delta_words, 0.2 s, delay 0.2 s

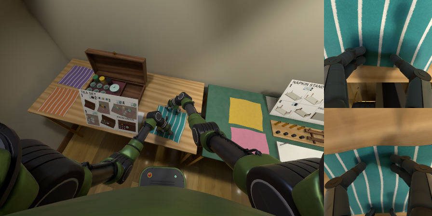R 86 947 506, 0 100 0, 94 0 -34, 50, tips 0 -34 145, 12 33 146, -12 33 146. L 18 947 324, 0 100 0, 94 0 -34, 50, tips 0 34 145, 12 -33 146, -12 -33 146. Base. Head 3 60. Camera 964, 0 87 50, 100 0 0

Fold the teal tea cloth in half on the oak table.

R down 2 tipaway 0 close 21t500514497i500489498m500489498 L down 2 tipaway 0 close 6t500496500i500503500m500503500 B500500500 E500500
